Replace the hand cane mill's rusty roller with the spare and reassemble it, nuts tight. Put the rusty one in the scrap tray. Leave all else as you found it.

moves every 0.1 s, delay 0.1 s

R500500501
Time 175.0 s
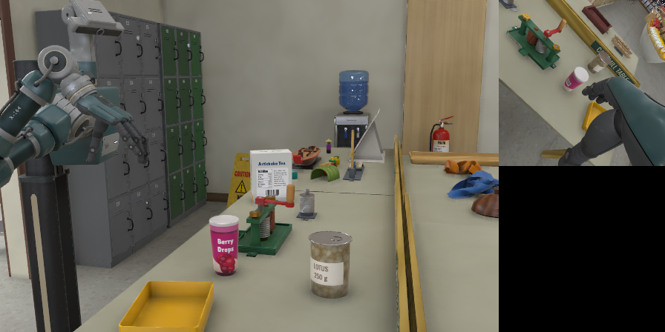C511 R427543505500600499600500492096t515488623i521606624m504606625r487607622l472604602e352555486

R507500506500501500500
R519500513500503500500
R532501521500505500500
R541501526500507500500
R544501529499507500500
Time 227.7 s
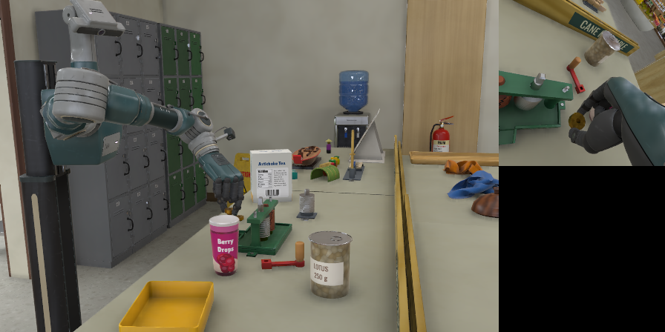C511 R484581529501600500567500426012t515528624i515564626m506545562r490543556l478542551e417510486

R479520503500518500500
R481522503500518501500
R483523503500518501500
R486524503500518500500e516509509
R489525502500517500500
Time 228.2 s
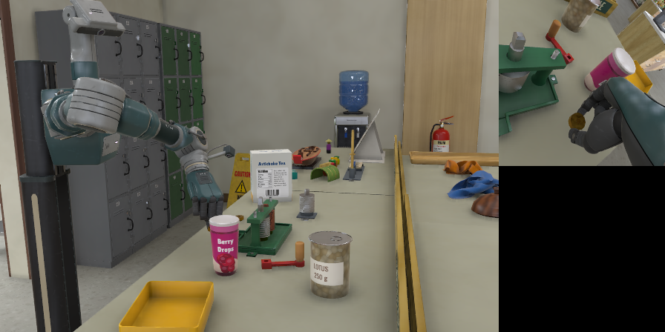C511 R473593530500600500539500408013t515527625i515564626m506545562r490543556l478542551e423515489

R494523501500511500500t501511497
R498519501t500510497
R499510501
hold
Rt501511497i502487496
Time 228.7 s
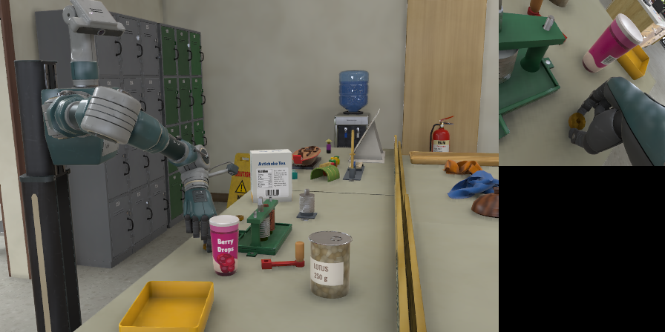C511 R471603531500600500523500403013t515527624i515564626m506545562r490543556l478542551e429520492

Rt501513497i502486496
Rt501511498i502489497
R499501501t500504499i500496499
R499500501t500499500i500501500
Rt500498500i500502500
R499499501t500498500i500503500
R499491501t500498500i500503500
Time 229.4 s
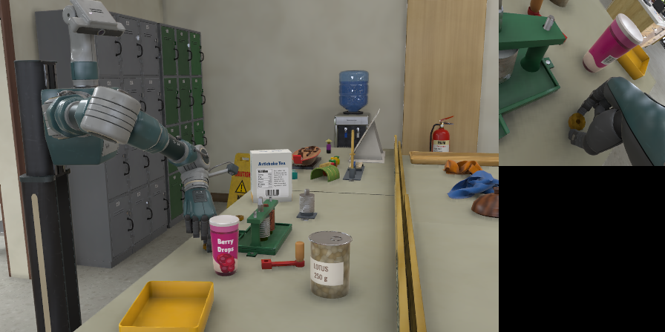C511 R471603531500600500523500403015t515525624i515565625m506545562r490543556l478542551e429520491

R499484501t500494500i500508500m500500502r500499501l500499501
R499487501t500492500i500510500m500499505r500499502l500500503
Rt500494500i500508500m500499506r500498506l500499503
Rm500500506r500499504l501498506
Rm500500506r500498507
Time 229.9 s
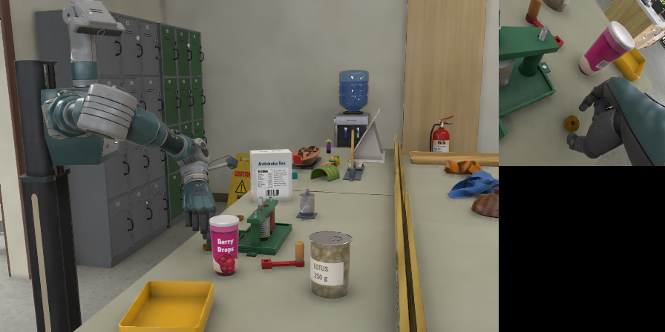C511 R471599531500600500523500403027t515518624i515575625m506544567r490542558l478541553e427518491

Rr500500501l500499502
Rt500497501i500505501m500499507r500500501l501499501
Rt500488502i502514502m499502522r500497510l501497505
Rt500478501i504520501m498521544r498508542l502498526
Rt500475498i506524497m498554546r497543558l497522547
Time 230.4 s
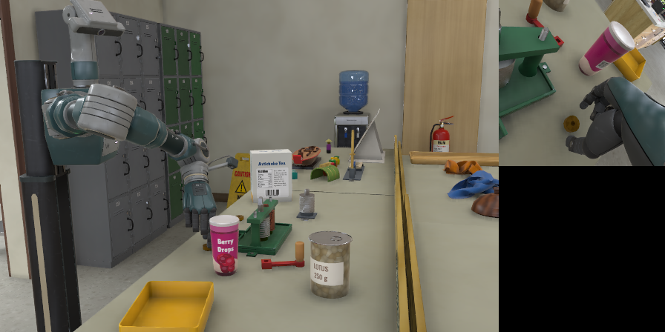C511 R471599531500600500523500403034t515514625i515582627m506543579r490540564l479538558e427518491

Rt500482497m499554531r496566547l491557543
Rm500539510r498558519l492566519
Rt500496499m500519500r501526501l495542500
Ri500501500r501511498l500519493
hold
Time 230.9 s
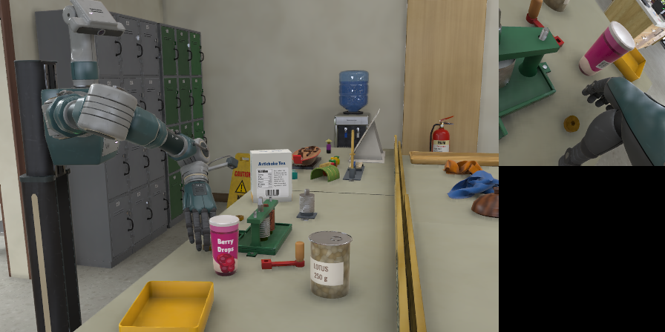C511 R471599531500600500523500403096t515488623i521605624m504601626r487601622l472597605e427518491

R499497501t500502501i500492502m500496500r500499499l501485505
R500487501500494500500t500508501i500486501m500490500r500490500l500492504
R502475502500487500500t500511501i500485501m500487500r500489500l500495503e487486494
R505467504499483500500t500514501i500489500m500488500r500488500l500499501
R509465506499482500500i500489500m500488500r500489500l501492502
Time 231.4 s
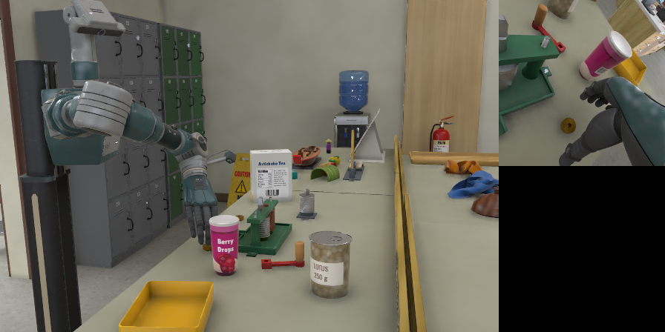C511 R471594531500600500532500405087t515493624i521593625m504596625r488597622l472593608e425515489

R515467508500481500500i500489500m500488500r500489500l501490502
R519470510500481500500t500503498i500495500m500490500r500490500
R523473512500481500500t500507499i500496500m500495500r500495500l500496500
R526476513500480500500t500510500m500497500r500496500l500497500e500488503
R528480514500480500500t500503500i500496500
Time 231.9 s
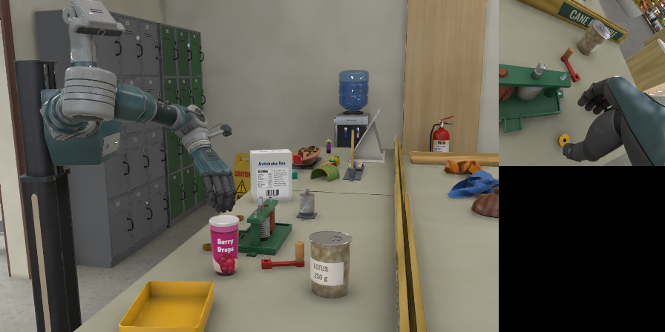C511 R480577535500600500563500422060t515506624i521581625m504580625r488581622l473584609e420508488

R529483515500481500500t500501500i500499500
R531486515500481500500t500501500i500499500
R531488516500481499500t500510500i500496500m500498500
R531494516500481499500t500502500i500501500m499500500e510498507
R529503515500481500500t500504500i500499500m500499500e511500507
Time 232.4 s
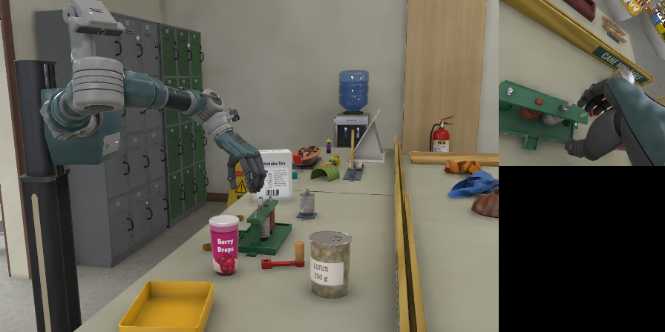C511 R497568543500600500586500450050t515513624i521578625m504579625r488580622l473581610e424504491

R520518510500485500500t500498500i500503500m500501500e509508504
R509532505500490499500i500501500e506515500
R502535502500495499500e504517498
R499529501e504512500
R498516501e502507500
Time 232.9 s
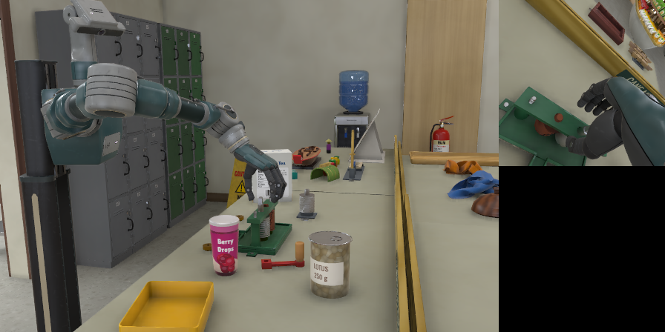C511 R506579547500600500596500472049t515515625i521578625m504579625r488580622l473581610e429508494

R499505501500500500500
R499500501
hold
Rt500503500i500497500m500497500r500497500l500499500
R499502502500499500500t500509500i500491500m500492500r500491500l500493500
R499505502t500512500i500488500m500488500r500488500l500490500
